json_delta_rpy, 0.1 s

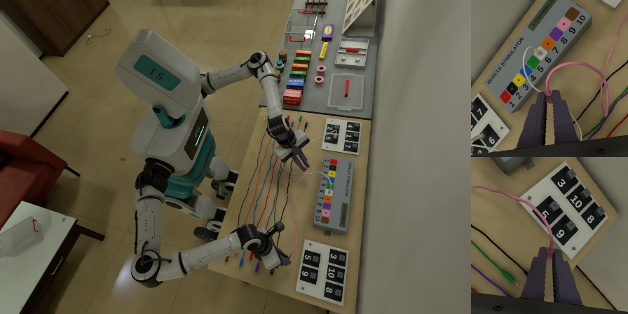R 560 -347 121, 41 0 -91, 57 -78 26, 11. L 570 22 171, 40 -4 -92, -64 -73 -24, 11. Base. Camera 594 -500 1129, -28 45 -85, 95 28 -17

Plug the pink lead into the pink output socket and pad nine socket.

{"right": {"position": {"x": 8.9, "y": -0.5, "z": 0.2}, "rotation": {"roll": 2.6, "pitch": -2.4, "yaw": -2.2}, "grip": 0.00}, "left": {"position": {"x": 12.0, "y": -18.2, "z": 3.1}, "rotation": {"roll": -2.8, "pitch": -2.0, "yaw": 2.1}, "grip": 0.00}}
